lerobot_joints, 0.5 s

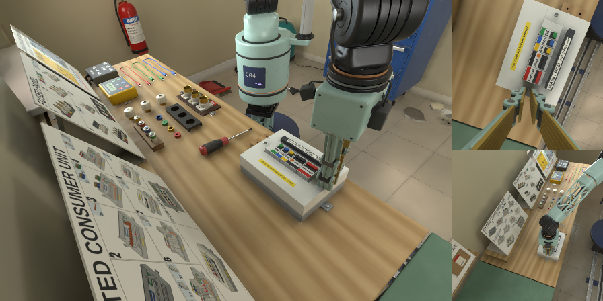R joints -29 51 71 0 58 -46, 864 471 92, 0 0 -100, -97 25 0, 13. Torso joints 41. Base. Camera 1275 465 534, -63 -39 -67, -44 89 -10
{"j1.pos": -29.5, "j2.pos": 51.2, "j3.pos": 70.7, "j4.pos": 0.0, "j5.pos": 58.1, "j6.pos": -46.3, "grip.pos": 7, "t1.pos": 40.7, "forward.pos": 0.0, "left.pos": 0.0, "turn_left.pos": 0.0}

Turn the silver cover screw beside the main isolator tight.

{"j1.pos": -29.6, "j2.pos": 50.8, "j3.pos": 72.1, "j4.pos": 0.0, "j5.pos": 57.2, "j6.pos": -92.9, "grip.pos": 7, "t1.pos": 40.7, "forward.pos": 0.0, "left.pos": 0.0, "turn_left.pos": 0.0}
